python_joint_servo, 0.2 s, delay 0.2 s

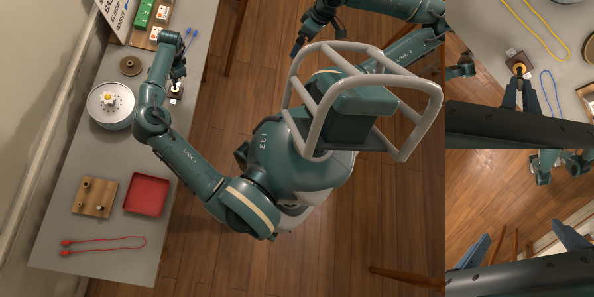R joints 34 129 -11 135 132 -85 28, 232 -346 300, 0 0 -100, 0 100 0, 110. L joints 98 1 -110 63 -73 77 133, 529 -23 117, 0 0 -100, 96 -27 0, 11. Torso joints 353. Base. Camera 117 338 1026, 10 -29 -95, -75 -65 12
right.servo_j([0.586, 2.247, -0.197, 2.362, 2.297, -1.492, 0.489])
right.gripper.move(0.110)
left.servo_j([1.719, 0.023, -1.914, 1.097, -1.277, 1.339, 2.314])
left.gripper.move(0.011)
torso.move(0.353)
base.move(0.000, 0.000, 0.000)

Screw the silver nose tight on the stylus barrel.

right.servo_j([0.583, 2.247, -0.195, 2.361, 2.297, -1.492, 0.489])
left.servo_j([1.683, 0.034, -1.857, 1.102, -1.344, 1.370, 1.424])
left.gripper.move(0.000)
